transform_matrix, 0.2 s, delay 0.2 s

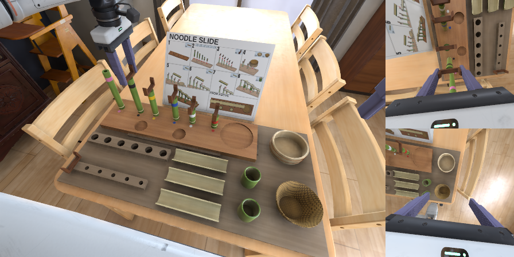R 409 -285 1074, 0 0 -100, 0 -100 0, 128. L 589 361 922, 0 0 -100, -100 0 0, 65. Base. Head 14 52. Camera 143 18 1280, 60 15 -79, 24 -97 0
right matrix: 1.000 0.000 0.001 0.409 0.000 -1.000 0.000 -0.285 0.001 0.000 -1.000 1.074; gripper: 0.128
left matrix: -0.005 -1.000 -0.003 0.589 -1.000 0.005 -0.001 0.361 0.001 0.003 -1.000 0.922; gripper: 0.065
base: 0.000 0.000 0.000
head: 0.246 0.907

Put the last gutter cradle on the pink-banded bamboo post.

right matrix: 1.000 0.000 0.001 0.409 0.000 -1.000 0.000 -0.285 0.001 0.000 -1.000 1.073
left matrix: -0.004 -1.000 -0.002 0.589 -1.000 0.004 0.000 0.361 0.000 0.002 -1.000 0.922; gripper: 0.090
head: 0.247 0.905
